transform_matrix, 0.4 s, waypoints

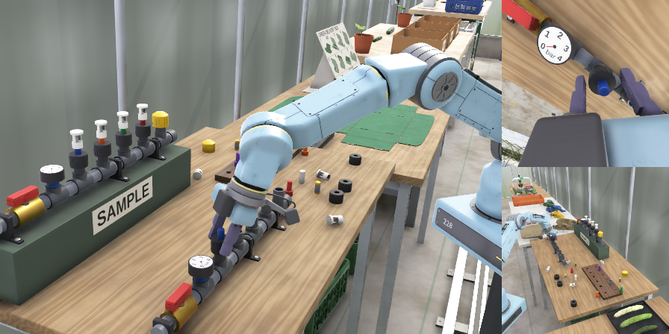R 796 96 86, 34 2 -94, 5 -100 0, 46. Base. Camera 1078 882 571, -35 -86 -37, -93 36 5
matrix: 0.941 0.051 0.336 0.796 0.048 -0.999 0.017 0.096 0.336 0.000 -0.942 0.086; gripper: 0.046
base: 0.000 0.000 0.000

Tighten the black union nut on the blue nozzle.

matrix: 0.688 0.683 0.246 0.783 0.641 -0.730 0.235 0.090 0.340 -0.004 -0.940 0.087
